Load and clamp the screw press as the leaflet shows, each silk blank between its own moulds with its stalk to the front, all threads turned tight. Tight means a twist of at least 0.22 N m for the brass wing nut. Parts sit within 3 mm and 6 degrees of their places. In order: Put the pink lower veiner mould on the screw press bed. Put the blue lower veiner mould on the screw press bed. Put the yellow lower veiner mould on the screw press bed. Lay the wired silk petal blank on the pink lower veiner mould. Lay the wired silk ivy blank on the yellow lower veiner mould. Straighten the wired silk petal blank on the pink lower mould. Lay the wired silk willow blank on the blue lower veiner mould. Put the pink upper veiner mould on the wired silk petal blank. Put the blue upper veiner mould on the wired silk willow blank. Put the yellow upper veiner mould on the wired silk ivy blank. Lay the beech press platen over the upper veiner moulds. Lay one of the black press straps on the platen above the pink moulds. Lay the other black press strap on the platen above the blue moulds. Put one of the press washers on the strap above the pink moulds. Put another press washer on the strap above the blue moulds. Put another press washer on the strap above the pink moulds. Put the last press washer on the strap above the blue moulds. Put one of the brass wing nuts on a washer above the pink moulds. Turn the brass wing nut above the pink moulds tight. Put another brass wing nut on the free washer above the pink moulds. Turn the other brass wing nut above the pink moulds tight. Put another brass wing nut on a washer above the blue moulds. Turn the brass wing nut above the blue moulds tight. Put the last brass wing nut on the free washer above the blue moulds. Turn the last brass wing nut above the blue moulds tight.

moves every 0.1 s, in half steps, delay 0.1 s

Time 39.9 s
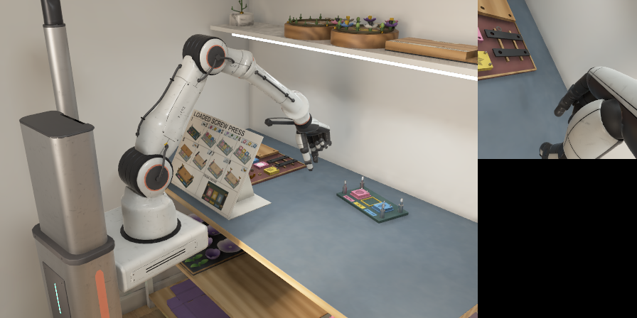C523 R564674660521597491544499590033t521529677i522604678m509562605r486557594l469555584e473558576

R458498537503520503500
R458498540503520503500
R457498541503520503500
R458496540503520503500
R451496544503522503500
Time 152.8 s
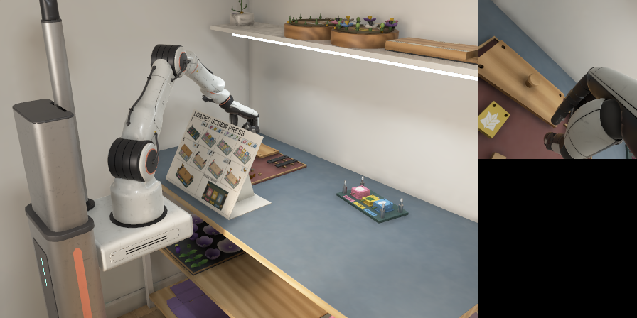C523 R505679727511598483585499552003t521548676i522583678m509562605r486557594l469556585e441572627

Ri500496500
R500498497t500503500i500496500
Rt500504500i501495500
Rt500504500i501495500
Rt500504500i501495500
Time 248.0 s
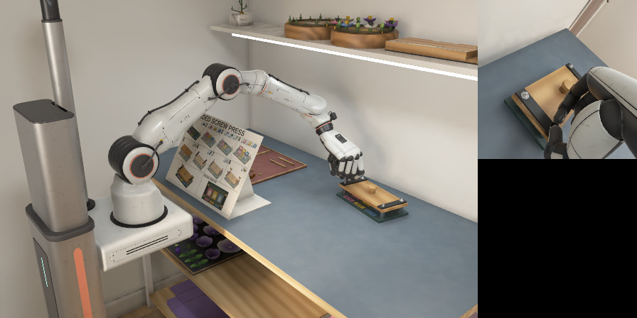C523 R593685638502600498572497431000t525550655i526578657m509563592r486560581l469559574e484585606

R498504496
R498502499
R499502502
R497504500
hold
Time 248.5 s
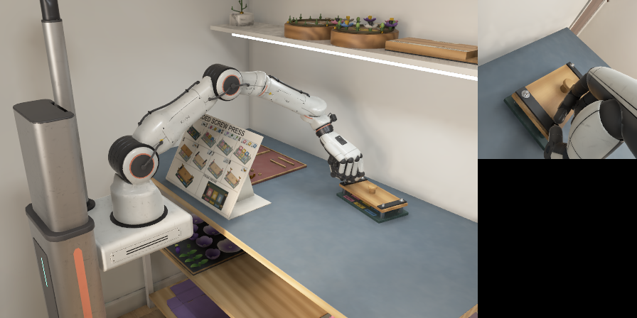C523 R593687637502600498572497431000t525551655i526578657m509563592r486560581l469559574e484585606

hold
R498498499
hold
Rt500503499i500497499
Rt500501500i500499500
Rt500499500i500501500
Rt500498500
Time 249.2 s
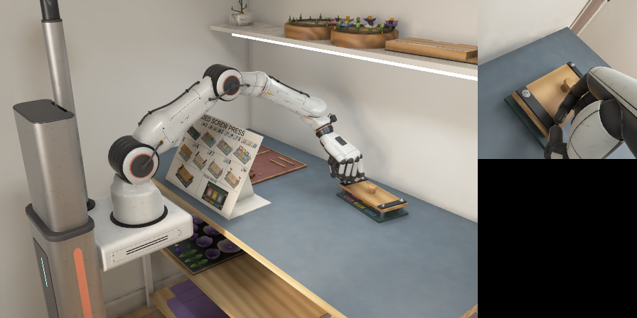C523 R593687637503600498572497431000t525551655i526578657m509563592r486560581l469559574e484585606

Rt500497500i500502500
Rt500497500i500503500
Rt500494500i499508500m500499502r500499502l500499502
Rt500497500m500499507l501498505
Rt500499500m500500509r500496505l500499505
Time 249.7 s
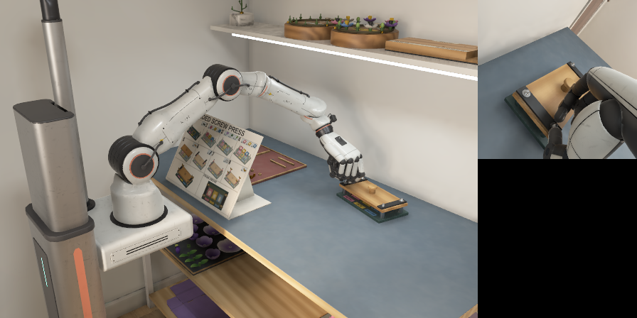C523 R593687638503600498572497431005t525547655i526582657m509563592r486560582l469559574e484585606

Rm500500509r500498508l500500505
Rm500500503l500501504
R498500499i500500499m499500503r500501505l501500502
Rm499500503r500500503l501500502
Rr500500503l501499501
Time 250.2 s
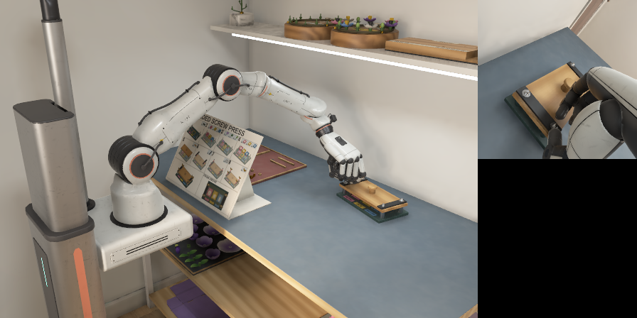C523 R593687638503600498572497431008t525546655i525587657m509562602r486557591l469558581e484585606

R498496499m500500502l500499501
R498490499l500499501
R498482499m500500501l500499501
R494474491l501499501
R492472484l501499501
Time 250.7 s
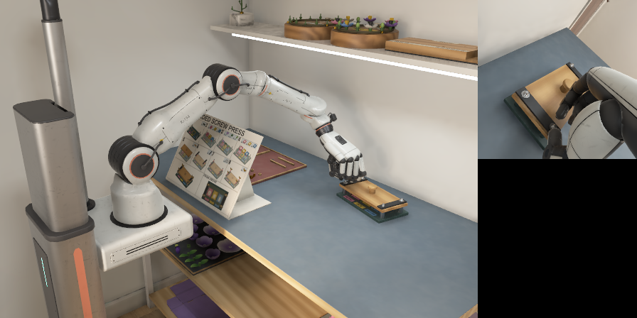C523 R593686638503600498572497431008t525546655i525588656m509562605r486557594l469556583e483584605

R494480488
R496492495
Rl500500501
hold
hold
R496484505t500498500i500502500
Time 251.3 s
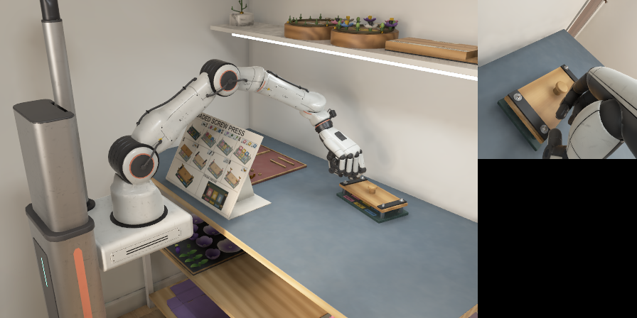C523 R592682635503600498572497431008t525546655i525588656m509562605r486557594l469555585e482581604

R489472514
R473472539500496500500
R455484563500494500500
R444492581500492500500
R440496585499492502500
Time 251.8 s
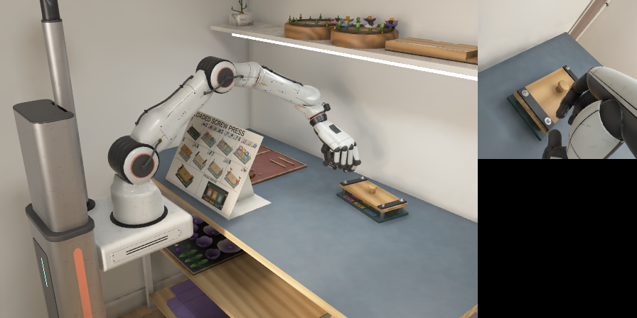C523 R585677646503600498574497433011t525544655i525590656m509562605r486557594l469556585e477578608

R439498587499492502500
R440500585500490500500
R440500585502488501500
R441498588502488501500
R442498587502490501500
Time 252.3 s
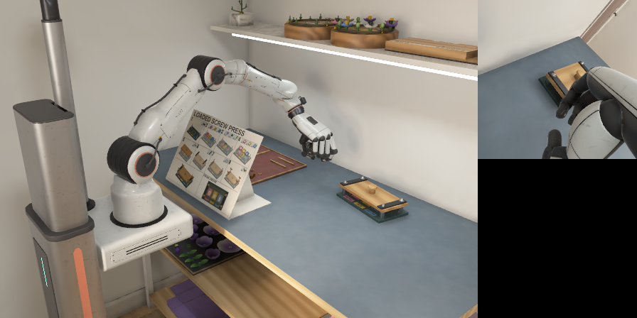C523 R569677671503600498580496440011t525544655i525590656m509562605r486557594l469556585e469581618

R442500584502488501500
R440498585502488501500
R440498585502488501500
R439500587502488501500
R442500584502490501500
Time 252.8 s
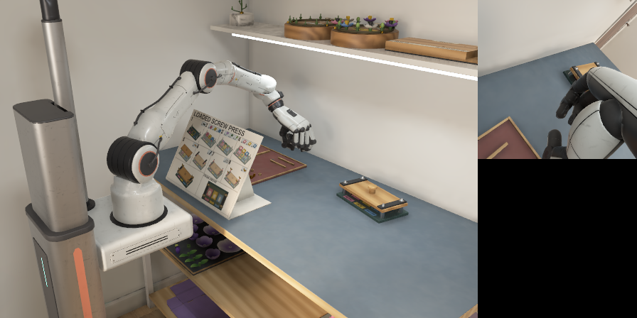C523 R554677693503600498586496448011t525544655i525590656m509562605r486557594l469556585e464585626

R442500587502490501500
R443504585502490501500
R448526576502490501500
R456548562502490501500
R471562541502492501500
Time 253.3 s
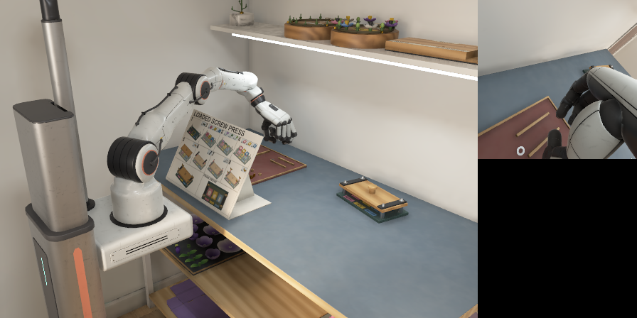C523 R537681719502600498590497457011t525544655i525590656m509562605r486557594l469556585e457603639

R488560519503494500500
R496548505
R498530499
R500514497
R501504498
